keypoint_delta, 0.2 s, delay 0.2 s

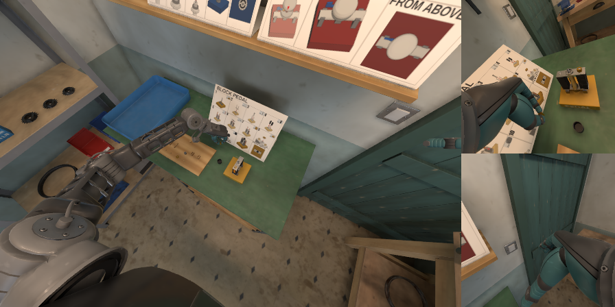R 415 233 134, 0 82 57, 100 0 -1, 96, tips 15 -12 123, 21 106 124, 4 106 125, -13 107 122. L -52 695 406, 0 100 0, -99 0 -16, 0, tips 15 -35 124, 16 -56 125, 6 -45 63, -10 -43 56. Base. Head 31 64. Camera 845, 0 90 44, 100 0 0

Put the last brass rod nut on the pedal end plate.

R500500500 L580470439497501512504501489t501490497i502509497m500500500r500500500
